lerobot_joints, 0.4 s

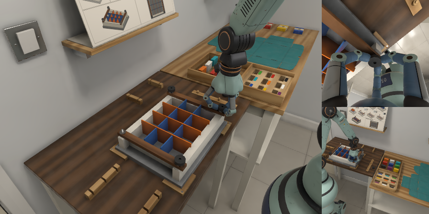R joints 28 12 133 7 28 131, 285 -165 79, 0 -1 -100, -97 -25 0, 21, tips 0 -20 131, 14 12 131, -11 12 131. Torso joints 279. Base. Camera 115 436 554, 46 -65 -61, -82 -57 -2
{"j1.pos": 28.5, "j2.pos": 11.7, "j3.pos": 133.5, "j4.pos": 6.7, "j5.pos": 28.0, "j6.pos": 131.3, "grip.pos": 15, "thumb_x.pos": 0.0, "thumb_y.pos": -20.3, "thumb_z.pos": 131.0, "index_x.pos": 14.1, "index_y.pos": 12.1, "index_z.pos": 130.9, "middle_x.pos": -10.7, "middle_y.pos": 12.3, "middle_z.pos": 130.6, "t1.pos": 278.7, "forward.pos": 0.0, "left.pos": 0.0, "turn_left.pos": 0.0}

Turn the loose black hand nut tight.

{"j1.pos": 28.4, "j2.pos": 11.8, "j3.pos": 133.2, "j4.pos": 6.8, "j5.pos": 28.3, "j6.pos": 132.5, "grip.pos": 15, "thumb_x.pos": 0.0, "thumb_y.pos": -22.8, "thumb_z.pos": 131.1, "index_x.pos": 15.5, "index_y.pos": 12.8, "index_z.pos": 131.1, "middle_x.pos": -12.5, "middle_y.pos": 13.0, "middle_z.pos": 130.8, "t1.pos": 278.8, "forward.pos": 0.2, "left.pos": -0.1, "turn_left.pos": 0.0}
